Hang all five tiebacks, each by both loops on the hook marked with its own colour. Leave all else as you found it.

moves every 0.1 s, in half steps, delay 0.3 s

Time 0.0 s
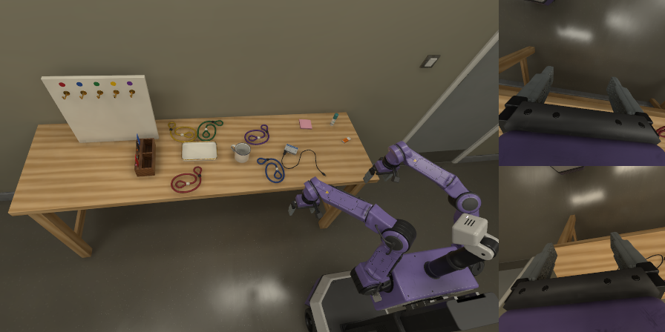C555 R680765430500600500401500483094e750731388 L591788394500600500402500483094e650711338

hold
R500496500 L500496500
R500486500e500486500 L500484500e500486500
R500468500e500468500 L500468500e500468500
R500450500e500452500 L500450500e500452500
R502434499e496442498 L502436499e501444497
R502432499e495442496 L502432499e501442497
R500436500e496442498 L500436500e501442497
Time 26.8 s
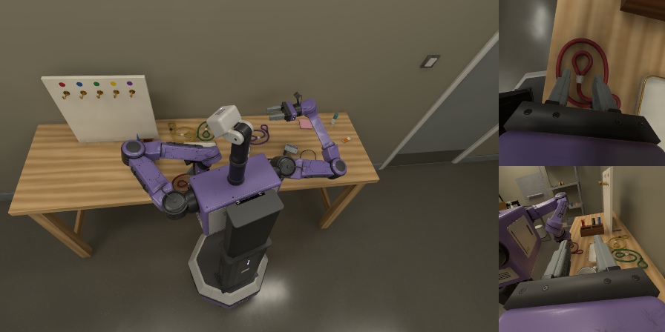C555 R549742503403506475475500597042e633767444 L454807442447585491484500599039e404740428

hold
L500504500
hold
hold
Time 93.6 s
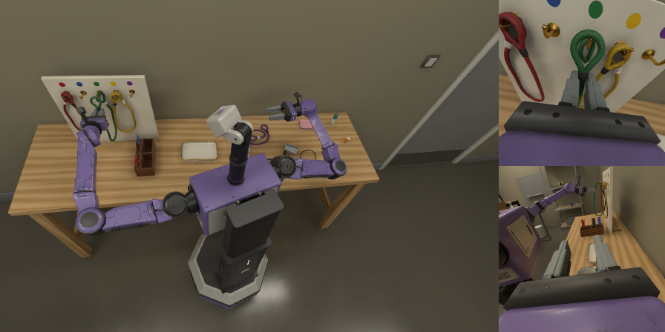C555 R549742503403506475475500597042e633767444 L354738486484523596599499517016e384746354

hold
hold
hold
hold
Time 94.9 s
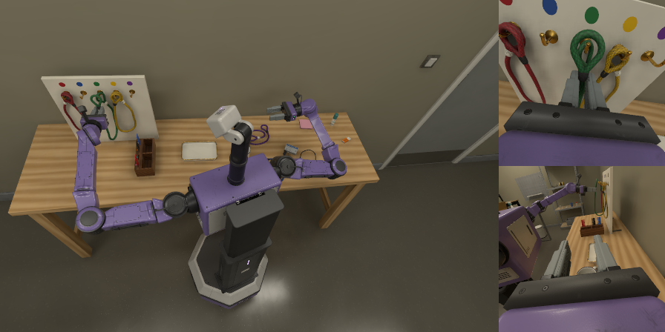C555 R549742503403506475475500597042e633767444 L354738486484522596599500516016e384746355

L497514545
L494520545
L495524539
L495528532
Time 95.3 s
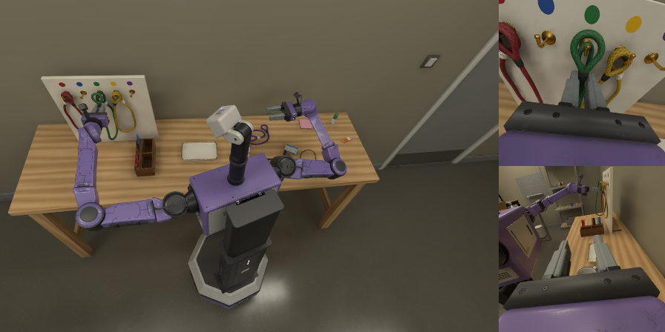C555 R549742503403506475475500597042e633767444 L354739491484522596599500516016e383745358

L496528519
L500526507
hold
hold
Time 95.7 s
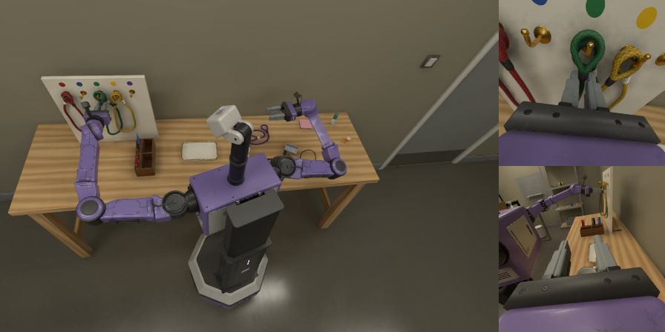C555 R549742503403506475475500597042e633767444 L353743497484522596599500516016e382745364

L500504500
hold
hold
hold
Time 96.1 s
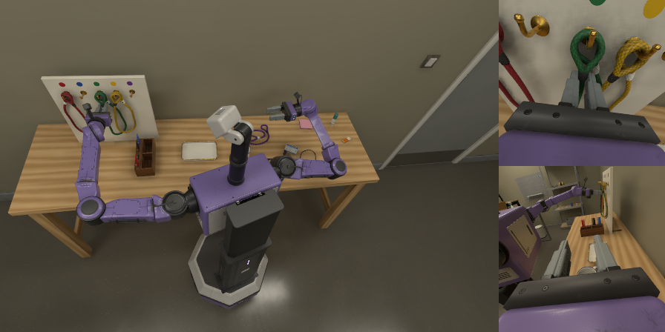C555 R549742503403506475475500597042e633767444 L353745498484522596599500516016e382746364

hold
hold
hold
hold
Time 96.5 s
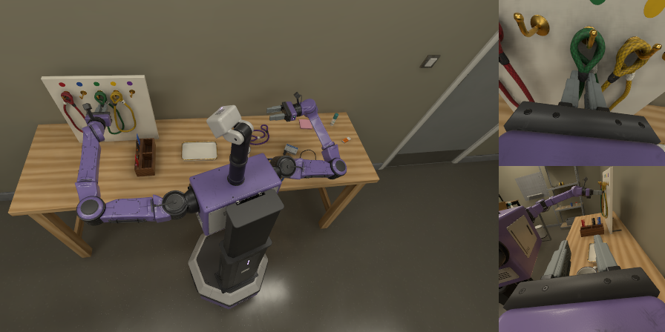C555 R549742503403506475475500597042e633767444 L353745498484522596599500516016e382746364

hold
hold
hold
L500500500500500500516
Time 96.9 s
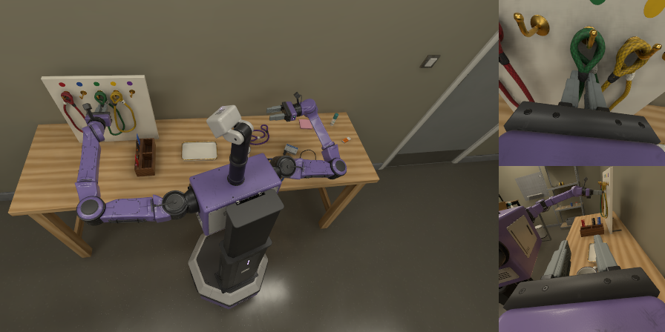C555 R549742503403506475475500597042e633767444 L353745498484522596599500516016e382746364

hold
hold
hold
L500500500500500500510
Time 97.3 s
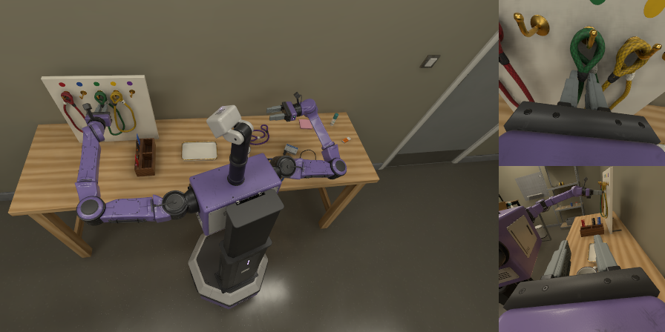C555 R549742503403506475475500597042e633767444 L353745498484522596599500516031e382746364

L505498489
L513496472499500498500
L532494443496498491500
L558492414492496481500
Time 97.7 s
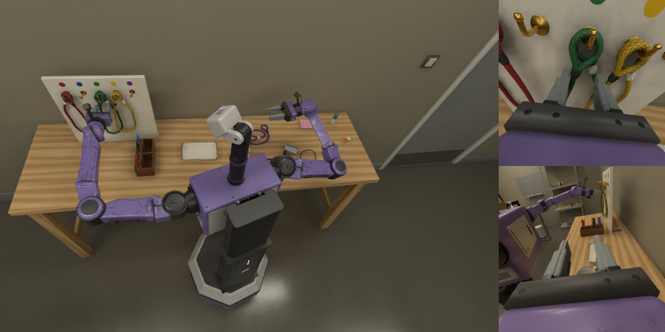C555 R549742503403506475475500597042e633767444 L353745497484522596599500516042e382746364

L593492402488492467500
L625496405482488454500
L648502423475482444500
L664508444471476438500
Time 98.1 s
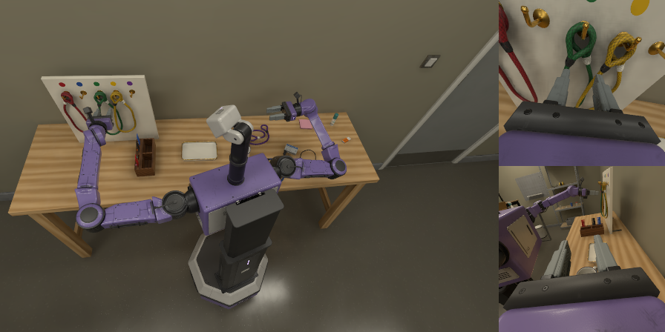C555 R549742503403506475475500597042e633767444 L358745489484525595598495518042e383747357

L672512463469472434500
L676516477467468433500
L677516488467464433500
L678518497467460436500
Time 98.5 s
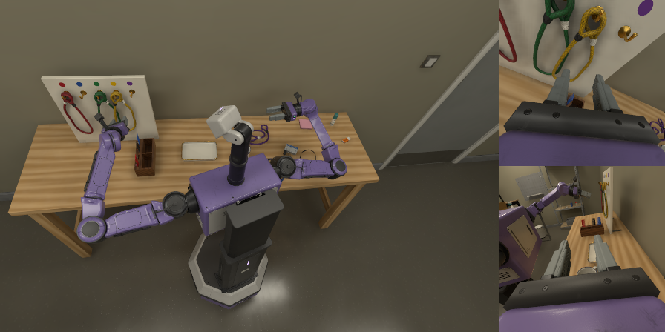C555 R549742503403506475475500597042e633767444 L381745477485541590591470529042e387749347

L679520506465456437500e479430634
L678524512465452439500e490422655
L677526517464448442500e508420675
L676528523464446445500
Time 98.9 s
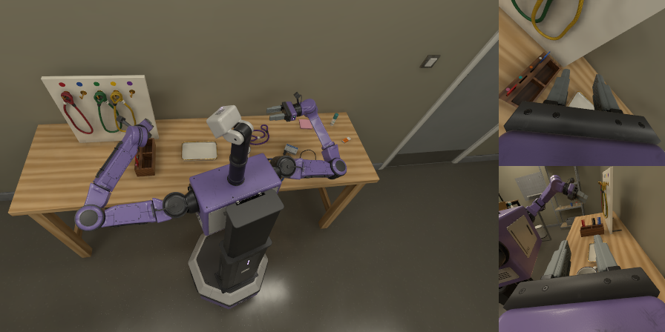C555 R549742503403506475475500597042e633767444 L412748475487563577564446555042e383740362

L674530527464444449500
L672532532464442452500
L670534539464440457500
L669536544463438459500
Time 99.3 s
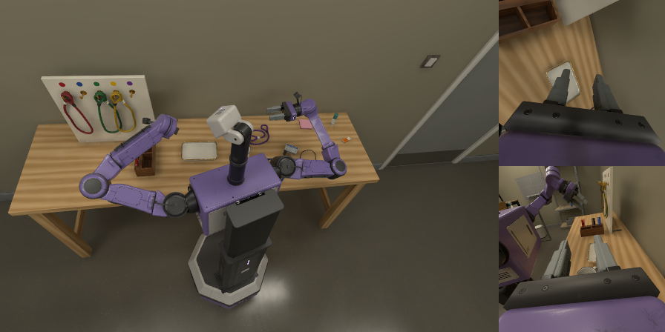C555 R549742503403506475475500597042e633767444 L436751477489578561532444577042e384731382

L666538548464436464500
L665542549463434467500
L660550550463432469500
L656560550463432474500
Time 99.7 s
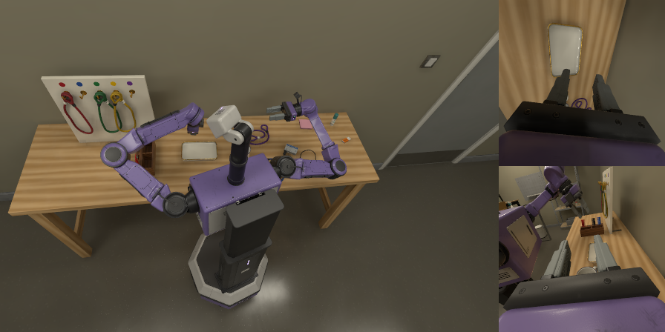C555 R549742503403506475475500597042e633767444 L462756483492591541492458591042e396722411

L644576546464434478500
L626590541465438483500
L598592531471448488500
L565582522480460492500
